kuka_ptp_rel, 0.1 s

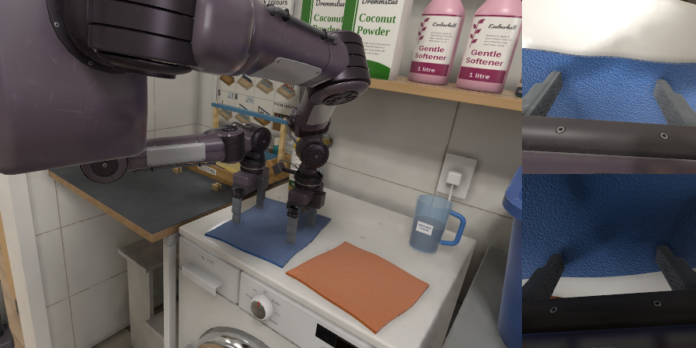R joints 83 4 -120 53 -61 11 40, 568 -61 874, 0 0 -100, 97 25 0, 104. L joints 18 -4 -20 79 15 -98 109, 526 94 874, 0 0 -100, 97 25 0, 104. Torso joints 835. Base. Camera -102 -560 1321, 67 66 -35, 72 -69 8

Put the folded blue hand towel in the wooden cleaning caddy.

R: PTP_REL {A1 -0.35, A2 -0.23, A3 -0.13, A4 -0.52, A5 0.20, A6 0.01, A7 -0.15}
L: PTP_REL {A1 -0.07, A2 -0.03, A3 0.07, A4 -0.20, A5 0.00, A6 0.26, A7 -0.06}
